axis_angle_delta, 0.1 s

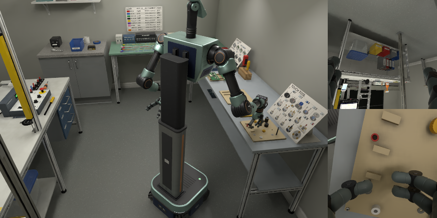R 345 -421 895, 1 -1 -100, 95 -32 2, 26, tips 0 -22 129, 12 21 131, -12 21 131. L -28 298 882, -76 10 -65, -14 -99 0, 126, tips 0 75 145, 12 -74 147, -12 -74 147. Base. Camera -1138 -912 1964, 60 59 -54, 69 -72 -1

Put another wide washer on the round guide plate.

right position: -3.0 -1.9 -1.0; rotation: 0.43 0.13 -0.89 1.7; gripper: 2.6; thumb: 0.0 0.0 0.0; index: 0.0 0.0 0.0; middle: 0.0 0.0 0.0
left position: 0.0 0.0 0.0
base: 0.0 0.0 0.0
